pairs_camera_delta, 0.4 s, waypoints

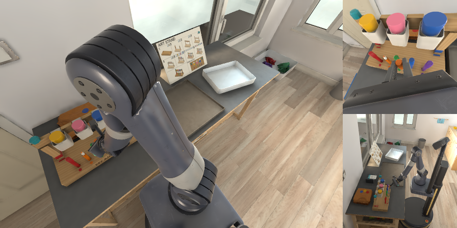R -327 122 655, -65 12 75, 43 -75 50, 17. Base. Camera 784, 0 -60 -80

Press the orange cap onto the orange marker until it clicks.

position x=-74 y=+36 z=-10 rotation rx=-1.5 ry=-5.3 rz=-1.6 grip=-9 | base forward=+0 left=+0 turn_left=+0.0
